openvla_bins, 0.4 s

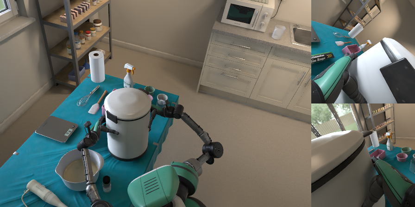R -82 77 1489, -83 55 9, -37 -65 66, 96, tips -2 -33 106, 14 134 103, 0 131 108, -14 125 110, -28 117 92. L -227 107 1429, 87 -17 46, 48 45 -75, 96, tips 3 35 106, 18 -132 106, 2 -134 107, -13 -131 104, -28 -117 93. Camera 1336, 9 -73 -68

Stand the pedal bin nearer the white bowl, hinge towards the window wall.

125 147 140 123 132 129 255 128 128 128 128 128 128 128 128 128 128 128 128 128 128 128 124 145 141 123 132 129 255 128 128 128 128 128 128 128 128 128 128 128 128 128 128 128
